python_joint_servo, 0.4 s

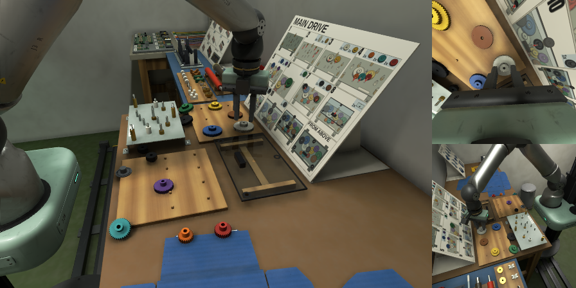R joints 14 41 41 90 -29 61 -25, 587 132 46, 0 0 -100, 86 -50 0, 28. Torso joints 396. Base. Camera 363 -484 362, 19 83 -53, 97 -24 -2
arm.servo_j([0.250, 0.708, 0.723, 1.574, -0.511, 1.059, -0.436])
arm.gripper.move(0.028)
torso.move(0.396)
base.move(0.000, 0.000, 0.000)

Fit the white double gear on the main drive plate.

arm.servo_j([0.243, 0.726, 0.708, 1.587, -0.523, 1.030, -0.428])
